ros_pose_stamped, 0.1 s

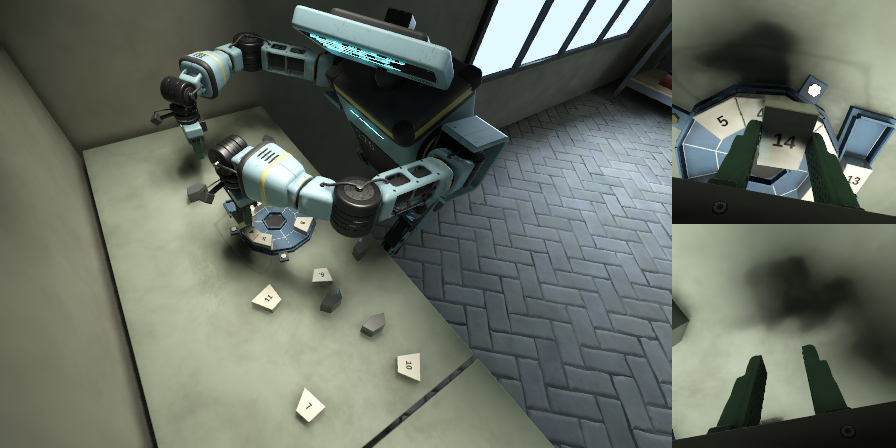R 572 -345 75, 0 0 -100, -4 -100 0, 33. L 554 -7 92, -1 -1 -100, 5 -100 1, 40. Base. Camera 694 574 768, -39 -49 -78, -83 55 8
right_pose: {position: {x: 0.5719, y: -0.3449, z: 0.0746}, orientation: {x: -1.000, y: 0.019, z: -0.002, w: 0.001}}
right_gripper: {position: 0.0331}
left_pose: {position: {x: 0.5544, y: -0.0068, z: 0.0925}, orientation: {x: 1.000, y: 0.024, z: -0.003, w: 0.007}}
left_gripper: {position: 0.0403}
base: {forward: 0.0000, left: 0.0000, turn_left: 0.000}

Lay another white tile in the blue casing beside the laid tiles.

right_pose: {position: {x: 0.5717, y: -0.3450, z: 0.0746}, orientation: {x: -1.000, y: 0.019, z: -0.002, w: 0.002}}
left_pose: {position: {x: 0.5450, y: -0.0710, z: 0.0885}, orientation: {x: 1.000, y: 0.002, z: -0.003, w: 0.007}}
left_gripper: {position: 0.0007}
base: {forward: 0.0000, left: -0.0001, turn_left: 0.000}
